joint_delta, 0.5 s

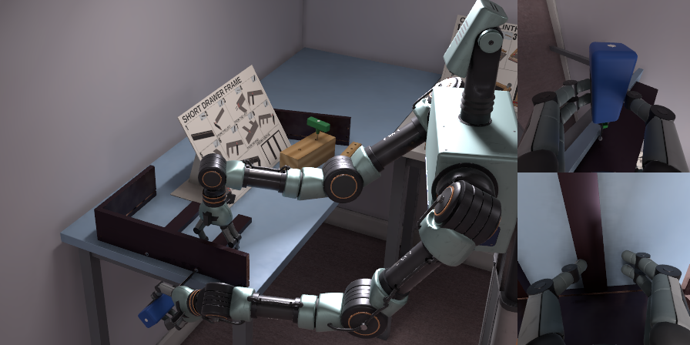R joints 47 -12 51 -10 -101 -152, 623 -124 31, -2 -2 -100, -94 34 1, 50, tips 0 -33 145, 12 33 147, -12 34 146. L joints 27 -4 63 36 -45 139, 715 92 7, 69 -48 -54, 53 -17 83, 36, tips 0 29 146, 12 -24 144, -12 -23 144. Torso joints 736. Base. Camera 264 1552 1270, 13 -85 -51, -99 -15 0

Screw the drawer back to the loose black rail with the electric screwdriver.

R529511395530526502507t500493503i500501500m500500500 L499498492524518476484t500457477i500528490m500528490 T498 B500500500
